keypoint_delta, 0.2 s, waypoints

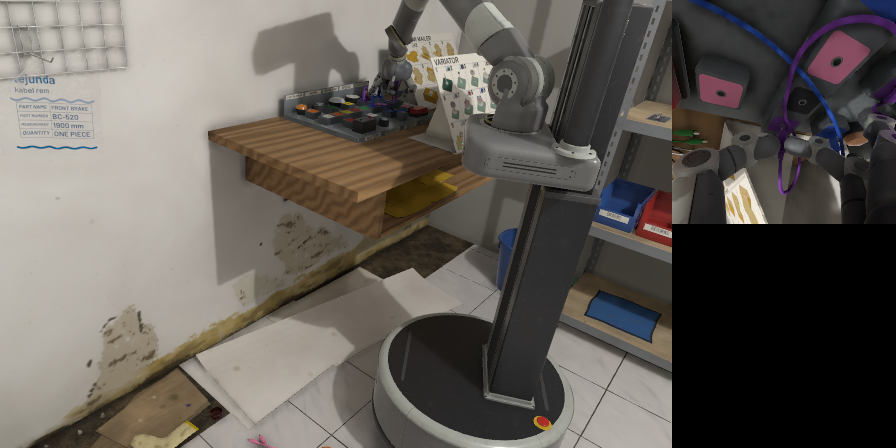R 261 424 1963, 11 84 53, -95 -7 32, 4, tips 0 -17 158, 30 95 176, 0 10 161, -30 94 177. Base. Camera 1351, 3 45 89, 100 -7 0

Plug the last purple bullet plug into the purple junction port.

R499498498496500502504501499t500518487i500499501m500470476r500499500 B500500500
